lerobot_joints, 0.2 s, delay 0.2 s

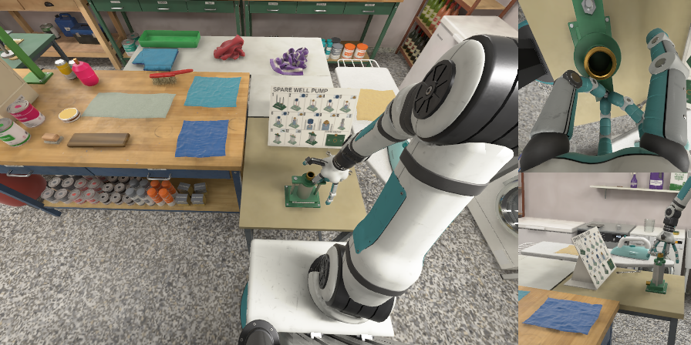R joints 14 16 136 26 23 25, 446 -49 164, 15 14 -98, 47 -88 -5, 8, tips 0 -12 133, 89 -29 145, 9 9 134, -6 11 133, -89 -29 145. Torso joints 814. Base. Camera 11 188 887, 54 2 -84, 3 -100 0
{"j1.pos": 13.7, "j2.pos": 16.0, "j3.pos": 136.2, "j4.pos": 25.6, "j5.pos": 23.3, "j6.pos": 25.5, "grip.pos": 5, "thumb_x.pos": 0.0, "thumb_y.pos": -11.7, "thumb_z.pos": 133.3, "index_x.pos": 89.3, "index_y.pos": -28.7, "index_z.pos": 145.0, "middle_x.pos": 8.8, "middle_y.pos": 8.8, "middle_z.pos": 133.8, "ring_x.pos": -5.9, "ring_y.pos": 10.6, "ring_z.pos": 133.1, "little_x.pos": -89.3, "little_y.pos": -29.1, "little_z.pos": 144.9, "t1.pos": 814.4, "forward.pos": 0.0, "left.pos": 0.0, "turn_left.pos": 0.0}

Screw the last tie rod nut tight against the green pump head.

{"j1.pos": 13.6, "j2.pos": 16.0, "j3.pos": 136.2, "j4.pos": 25.5, "j5.pos": 23.3, "j6.pos": 25.8, "grip.pos": 6, "thumb_x.pos": 0.0, "thumb_y.pos": -12.7, "thumb_z.pos": 133.4, "index_x.pos": 89.7, "index_y.pos": -28.9, "index_z.pos": 144.8, "middle_x.pos": 8.8, "middle_y.pos": 9.8, "middle_z.pos": 133.9, "ring_x.pos": -6.9, "ring_y.pos": 11.6, "ring_z.pos": 133.3, "little_x.pos": -89.1, "little_y.pos": -29.2, "little_z.pos": 145.1, "t1.pos": 814.4, "forward.pos": 0.2, "left.pos": 0.1, "turn_left.pos": 0.0}
